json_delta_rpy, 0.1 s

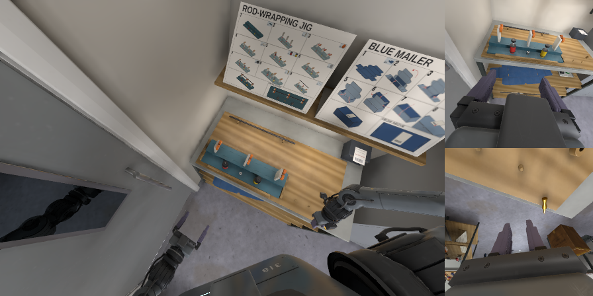R 7 -440 100, -35 6 -93, -20 -98 1, 32. L 201 104 201, 60 -68 -42, -75 -66 0, 94. Base. Camera 213 -17 958, 34 -11 -93, -31 -95 0

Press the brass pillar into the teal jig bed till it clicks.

{"right": {"position": {"x": -4.5, "y": -3.8, "z": 2.8}, "rotation": {"roll": 0.6, "pitch": 1.2, "yaw": 0.9}}}
